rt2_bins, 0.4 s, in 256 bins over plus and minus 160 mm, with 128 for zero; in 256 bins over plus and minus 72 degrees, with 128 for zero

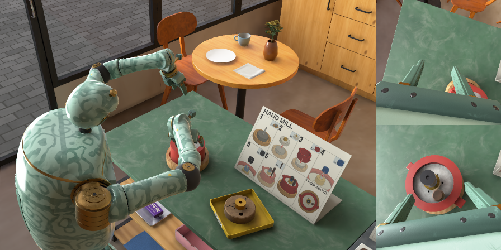R 514 225 899, 30 47 -83, 84 -54 1, 110. L 552 488 995, 37 19 -91, 47 -88 1, 60. Base. Camera 115 -1107 2034, 23 77 -60, 96 -29 0

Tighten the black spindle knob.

0 126 127 174 125 131 126 0 128 128 128 128 128 128 116 128 128 128
